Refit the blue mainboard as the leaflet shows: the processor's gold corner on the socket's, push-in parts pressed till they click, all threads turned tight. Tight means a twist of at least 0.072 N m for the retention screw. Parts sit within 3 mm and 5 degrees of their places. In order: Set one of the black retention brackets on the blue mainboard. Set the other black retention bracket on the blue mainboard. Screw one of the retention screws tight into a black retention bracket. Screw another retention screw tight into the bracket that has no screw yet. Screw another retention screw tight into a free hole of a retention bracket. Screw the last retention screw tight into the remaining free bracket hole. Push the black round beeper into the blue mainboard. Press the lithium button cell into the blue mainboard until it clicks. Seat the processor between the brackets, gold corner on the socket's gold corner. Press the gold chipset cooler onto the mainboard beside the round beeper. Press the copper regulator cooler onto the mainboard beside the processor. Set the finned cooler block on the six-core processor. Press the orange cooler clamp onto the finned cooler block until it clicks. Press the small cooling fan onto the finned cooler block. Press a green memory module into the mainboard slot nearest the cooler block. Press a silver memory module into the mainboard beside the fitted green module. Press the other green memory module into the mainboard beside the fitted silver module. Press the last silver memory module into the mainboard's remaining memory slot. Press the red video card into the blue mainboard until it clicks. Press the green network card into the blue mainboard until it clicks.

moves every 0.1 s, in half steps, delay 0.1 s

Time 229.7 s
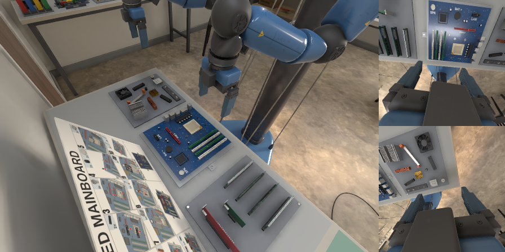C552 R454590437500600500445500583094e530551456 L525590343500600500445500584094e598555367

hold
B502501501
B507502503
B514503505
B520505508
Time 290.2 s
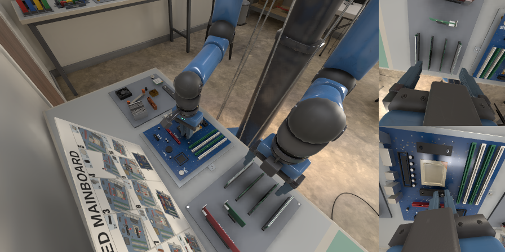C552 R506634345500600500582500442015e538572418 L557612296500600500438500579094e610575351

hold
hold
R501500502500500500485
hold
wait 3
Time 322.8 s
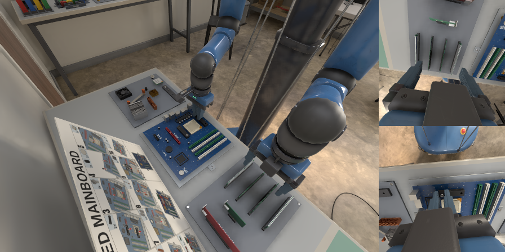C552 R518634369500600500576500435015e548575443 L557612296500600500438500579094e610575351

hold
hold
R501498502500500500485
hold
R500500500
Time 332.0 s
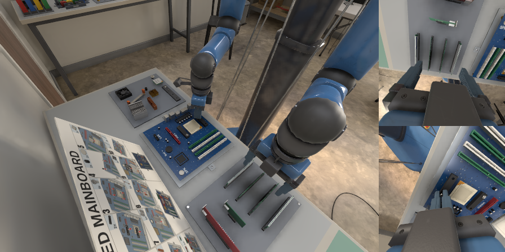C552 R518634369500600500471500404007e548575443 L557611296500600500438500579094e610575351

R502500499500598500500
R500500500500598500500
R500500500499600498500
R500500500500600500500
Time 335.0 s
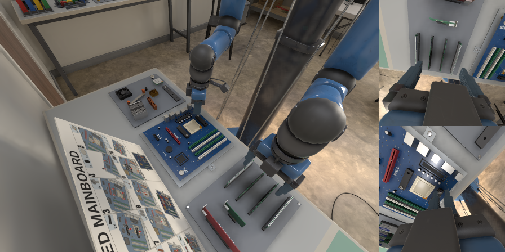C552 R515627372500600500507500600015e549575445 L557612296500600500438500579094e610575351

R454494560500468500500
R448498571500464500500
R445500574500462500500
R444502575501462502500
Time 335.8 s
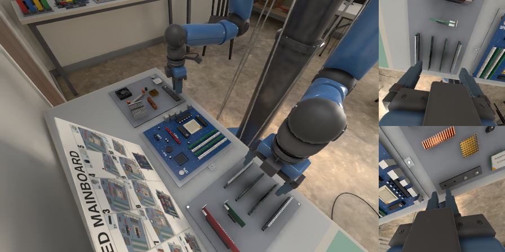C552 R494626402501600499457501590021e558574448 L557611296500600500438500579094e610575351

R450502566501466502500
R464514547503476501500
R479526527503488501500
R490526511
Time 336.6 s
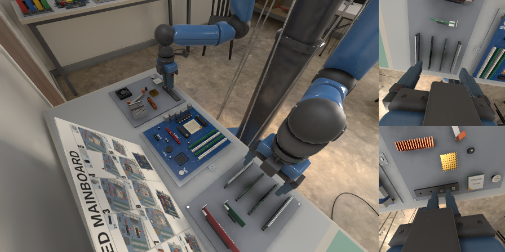C552 R484632415500600500438500579021e559574444 L557612296500600500438500579094e610575351

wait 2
R500512500
R497524499
R497526499
R500518500
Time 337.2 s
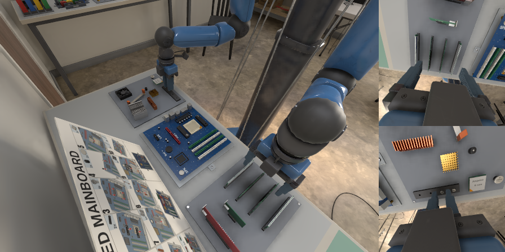C552 R484635414500600500438500579021e558574444 L557612296500600500438500579094e610575351

R500510500
R500502500
hold
R500500500500498500479
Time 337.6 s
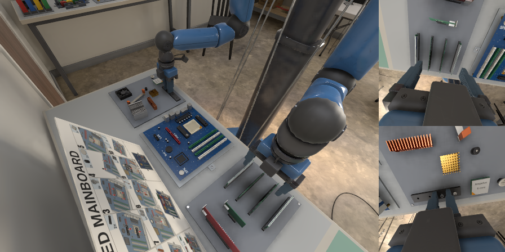C552 R484637414500600500438500579021e558574444 L557612296500600500438500579094e610575351

R500500500
hold
hold
hold
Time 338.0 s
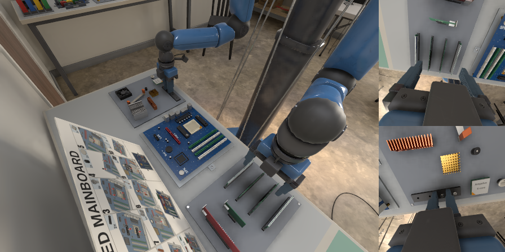C552 R484637414500600500438500578020e558574444 L557612296500600500438500579094e610575351

hold
hold
hold
R500484500
R502466499
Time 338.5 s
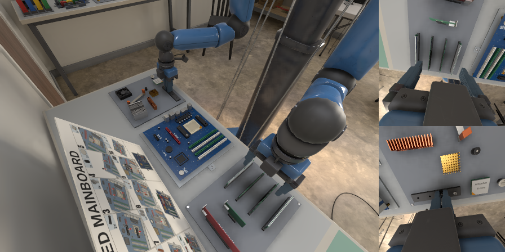C552 R484637414500600500438500578008e558574444 L557612296500600500438500579094e610575351

R504448489
R506440480
R506452473500488500500
R507474471500476500500
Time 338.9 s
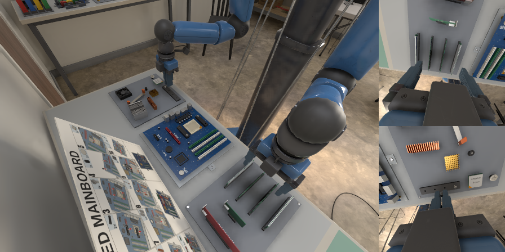C552 R485625411500600500435500576008e557574444 L557611296500600500438500579094e610575351

R506488469500470500500
R508494468500466500500
R510498463499462498500
R511500456499462498500
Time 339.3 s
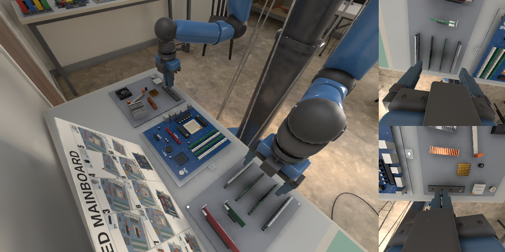C552 R487623404500600500420499560008e556575444 L557612296500600500438500579094e610575351

R513500450500464500500
R513500450500464500500
R512500453498462501500
R512498453498462501500
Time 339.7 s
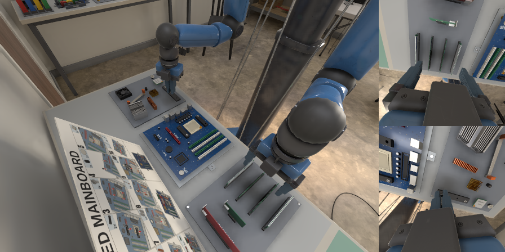C552 R490623392500600500405499531008e551575443 L557612296500600500438500579094e610575351

R511498451499464498500
R511500451499464498500
R511500451500464500500
R512500453500464500500
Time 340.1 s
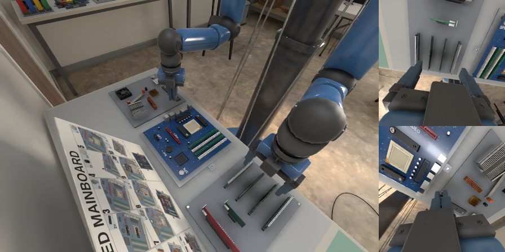C552 R492623382500600500400500504008e547575439 L557611296500600500438500579094e610575351

R511498451500464500500
R513498450498464501500
R513500450498462501500
R512500453499462498500
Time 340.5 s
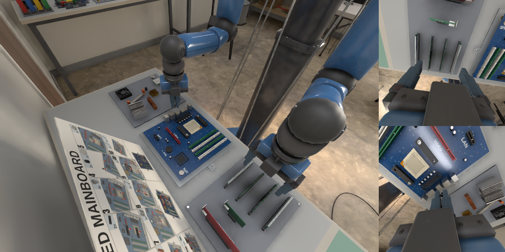C552 R495623371499600500403499475008e543575434 L557612296500600500438500579094e610575351

R512498453499464498500
R512500453500464500500
R512500453500464500500
R511500456500464500500
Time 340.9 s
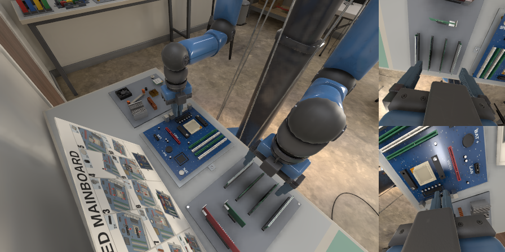C552 R497623360500600500414500449008e539574428 L557612296500600500438500579094e610575351

R509504466500472500500
R506510478500482500500
R503518488
R500522496498498501500
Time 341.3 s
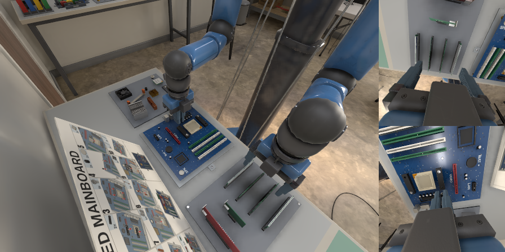C552 R499625355500600501423500437008e538574424 L557612296500600500438500579094e610575351

R500520500
R500514500
R500508500
hold
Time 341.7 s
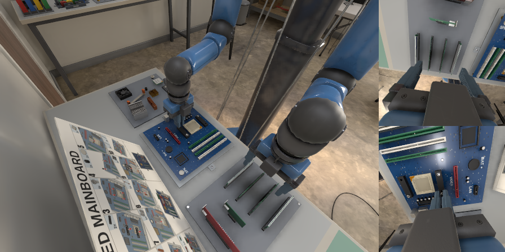C552 R499629354500600500423500437008e538574424 L557611296500600500438500579094e610575351

hold
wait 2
R502508499
R502516499
R502518499
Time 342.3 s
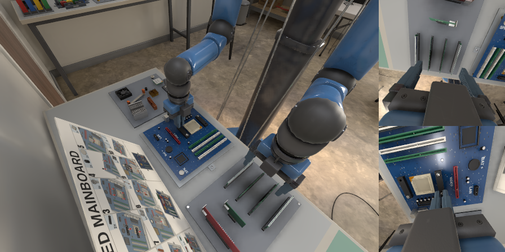C552 R499630354500600500423500437008e538574424 L557612296500600500438500579094e610575351

R500516500
hold
R500502500499500498500
hold
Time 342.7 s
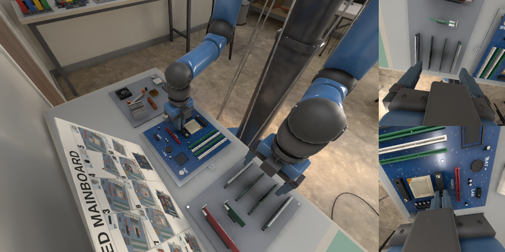C552 R499633354500600500423500437008e538574424 L557611296500600500438500579094e610575351

hold
R500502500502546499500
R500502500502592499500
R500502500500608500500
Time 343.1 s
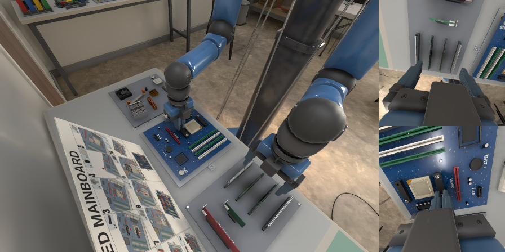C552 R499633354500600500410500456008e538574424 L557611296500600500438500579094e610575351

R500502500500608500500
R501502502500608500500
R501502502500610500500
R501502502500610500500
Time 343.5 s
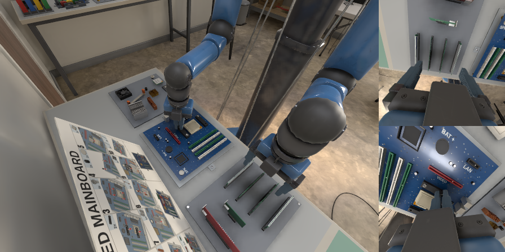C552 R499633354500600500407500536008e538574424 L557612296500600500438500579094e610575351

R503502501500610500500
R502502499499608498500
R502502499499608498500
R502502499500610500500
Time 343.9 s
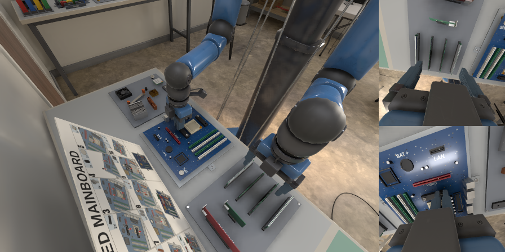C552 R499633354500600500454500589008e538574424 L557611296500600500438500579094e610575351

R502502499500610500500
R502502499499608498500
R502502499499608498500
R502502499499608498500
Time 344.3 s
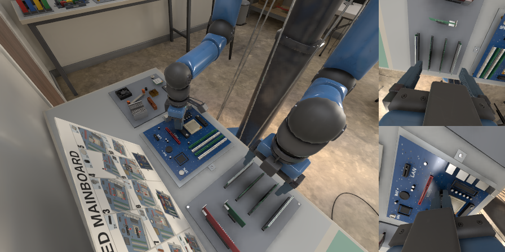C552 R499633354500600500534500594008e538574424 L557611296500600500438500579094e610575351

R502502499500610500500
R502502499500610500500
R502502499500608500500
R502502499500608500500
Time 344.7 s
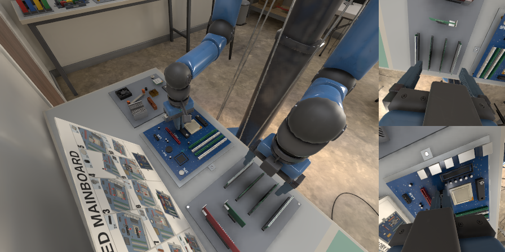C552 R499633355500600500596500530008e538574424 L557611296500600500438500579094e610575351

R501502497499602498510
R501502497499564498507
R501502497500522500500
hold
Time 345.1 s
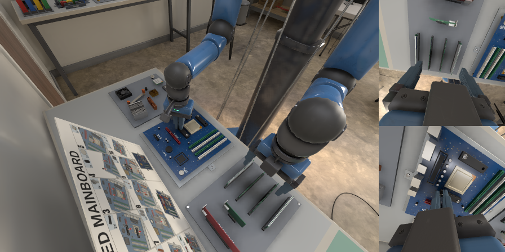C552 R499633355500600500596500472013e538574424 L557611296500600500438500579094e610575351

R500500500500498500500
R500500500500484500500
R501502502500464500500
R499500503500434500500
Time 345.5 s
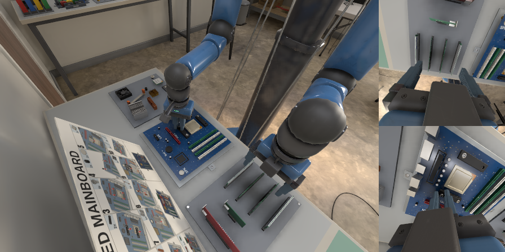C552 R499633354500600500598500480015e538574424 L557612296500600500438500579094e610575351

R498500501500408500500
R500500500500396500500
R502500499500394500500
R500500500499392498500
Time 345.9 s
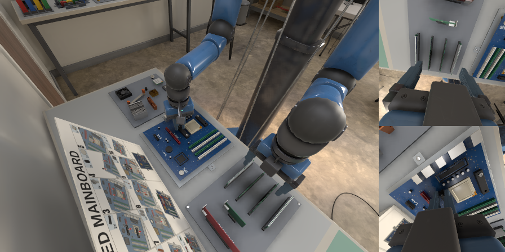C552 R499634354500600500593500538015e538574424 L557611296500600500438500579094e610575351

R500498500499392498500
R500498500498394501500
R500500500498394501500
R500500500500392500500
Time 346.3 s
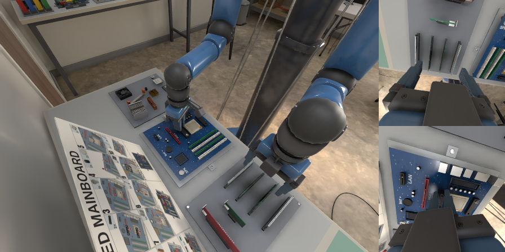C552 R499633354500600500526500596015e538574424 L557612296500600500438500579094e610575351

R500500500500392500500
R500500500500394500500
R500500500500394500500
R500498500500394500500
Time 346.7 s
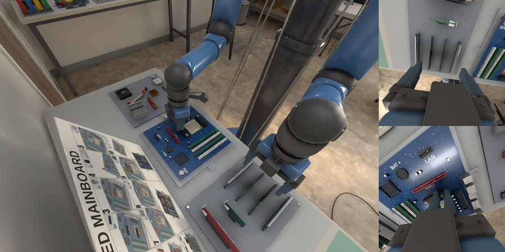C552 R499634354500600500448500585015e538574424 L557612296500600500438500579094e610575351

R500500500500394500500
R500500500500392500500
R501500502500392500500
R500498500500392500500
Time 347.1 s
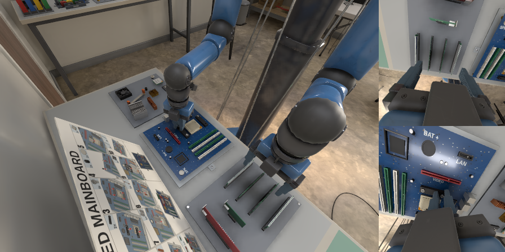C552 R499634354501600500402501520015e538574424 L557612296500600500438500579094e610575351

R500500500500394500500
R500500500498394501500
R501500502498394501500
R500498500500392500500
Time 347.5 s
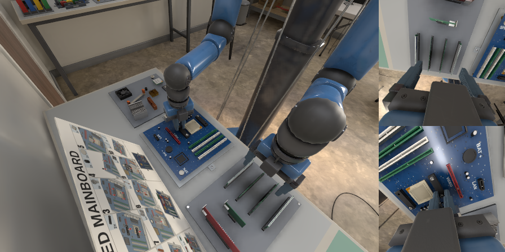C552 R499634354500600500418500443015e538574424 L557612296500600500438500579094e610575351

R500500500500392500500
R500500500500394500500
R500500500500394500500
R500498500498392501500
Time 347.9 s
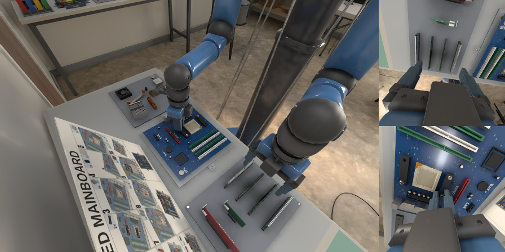C552 R499634354501600500485500401015e538574424 L557612296500600500438500579094e610575351

R500500500498392501500
R501500502500394500500
R500500500500402500500
R500498500500438500500
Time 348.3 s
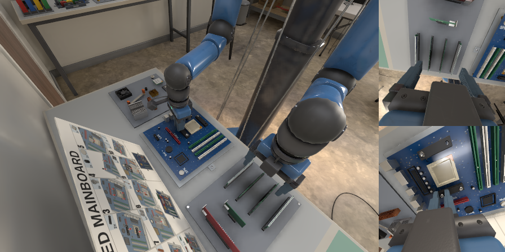C552 R499634355500600500553500415015e538574424 L557611296500600500438500579094e610575351

R500498500500478500500
hold
hold
R500500500500500500485
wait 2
